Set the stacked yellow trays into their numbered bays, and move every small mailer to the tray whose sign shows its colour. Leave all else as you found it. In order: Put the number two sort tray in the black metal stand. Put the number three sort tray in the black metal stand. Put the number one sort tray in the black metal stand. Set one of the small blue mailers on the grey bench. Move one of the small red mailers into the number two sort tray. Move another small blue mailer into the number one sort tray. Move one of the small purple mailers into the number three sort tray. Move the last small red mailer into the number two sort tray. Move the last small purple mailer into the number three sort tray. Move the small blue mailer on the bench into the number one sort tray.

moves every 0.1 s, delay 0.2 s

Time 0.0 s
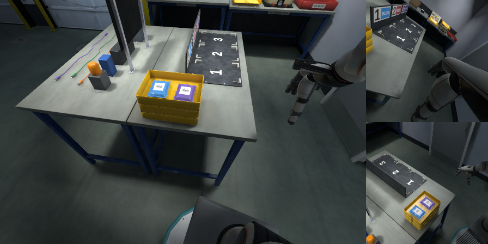C551 R602600354499600500536500593136t521485675i530648677m506649678r482650673l460647646e544530232 E522551

hold
E490494
E466479
E438461
E420451
E426455
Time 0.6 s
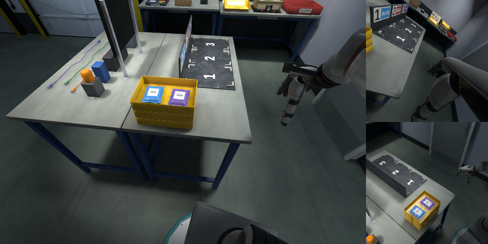C547 R587601363499600500525500597136t521485675i530648677m506649678r482650673l460647646e544531235 E515547

E452470
hold
hold
hold
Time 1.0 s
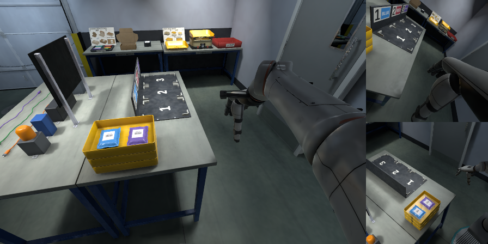C538 R552604377499600500501500600136t521485675i530648677m506649678r482650673l460647646e542534243 E501539

hold
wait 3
B501498501
B502495504
R501500500 B503491507
